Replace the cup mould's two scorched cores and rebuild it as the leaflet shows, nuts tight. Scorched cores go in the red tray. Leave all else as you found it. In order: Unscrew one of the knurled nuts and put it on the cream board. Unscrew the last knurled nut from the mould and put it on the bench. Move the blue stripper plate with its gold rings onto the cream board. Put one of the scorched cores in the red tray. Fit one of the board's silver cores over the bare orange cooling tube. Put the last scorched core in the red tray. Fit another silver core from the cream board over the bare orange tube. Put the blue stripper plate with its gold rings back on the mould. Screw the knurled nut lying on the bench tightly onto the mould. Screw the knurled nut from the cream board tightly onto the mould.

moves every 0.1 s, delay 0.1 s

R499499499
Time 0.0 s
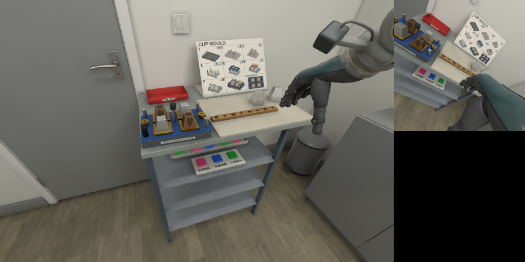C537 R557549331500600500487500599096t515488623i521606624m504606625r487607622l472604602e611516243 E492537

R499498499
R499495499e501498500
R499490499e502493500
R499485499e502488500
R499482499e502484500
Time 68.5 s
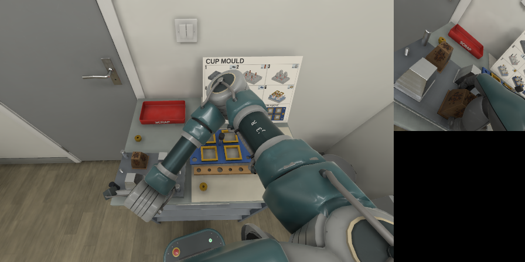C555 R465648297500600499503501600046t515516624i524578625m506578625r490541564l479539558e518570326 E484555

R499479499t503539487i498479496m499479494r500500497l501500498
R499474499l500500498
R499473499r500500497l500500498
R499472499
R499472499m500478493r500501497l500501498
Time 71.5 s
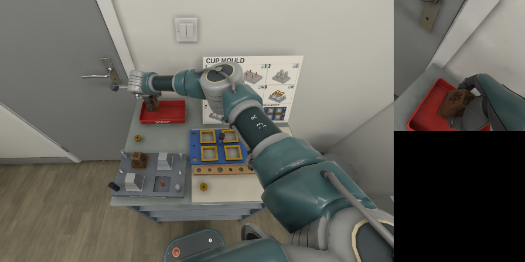C555 R444640389501600498496502600045t515517624i524577625m506577625r490542556l478541551e514564325 E484555

hold
hold
R500509498499500501500
R500519497
R500523496
R499519497
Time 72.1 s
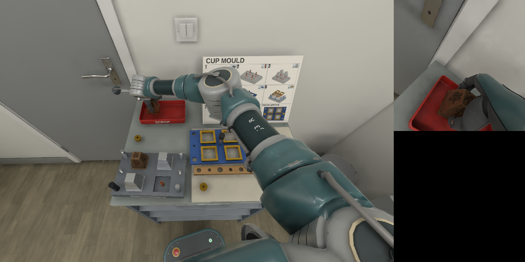C555 R443646388500600497496503600045t515517624i524577625m506577625r490542556l478541551e513567324 E484555

R500514498
R499509498
R500503498
hold
hold
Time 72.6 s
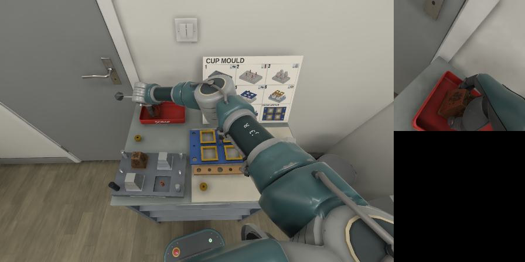C555 R443652388500600498496502600045t515517624i524577625m506577625r490542556l478541551e511572323 E484555

hold
R500502499499499500500t501521496i499490499m500489498r500501500
Rt500501500i500501500m500500501r500500499
Rt500499500m500501500r500499500
Rt500499500i500502500m500502500r500499500
R500501498500500500500t500499500i500502500m500502500
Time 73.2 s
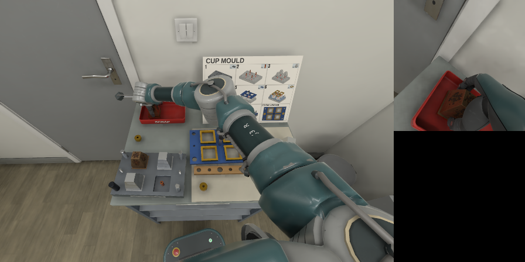C555 R443652389499600497496503600049t515514625i524578626m507578626r490542556l478541551e510572323 E484555

R500497498t500499500i500503500m500503500r500501500
R500487498t500492500i500508500m500507500r500500503l500500502
R500476499t500489500i500512500m500512500r500499504l500499503
R500470499t500489500i500511500m500511500r500499507l501498506
R499468498t500494500i500505500m500506500r500499504l500499504
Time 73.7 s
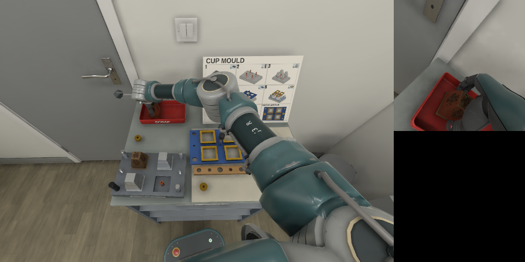C555 R443648388499600497496503600064t515507625i524587626m507586626r490541558l478541553e513569324 E484555

R500467498l500500502
R501468498r500500502l500500502
R506469496500502500500t500501500
R513473492500506500500r500500502
R528481486500511500500r500500502l501500501
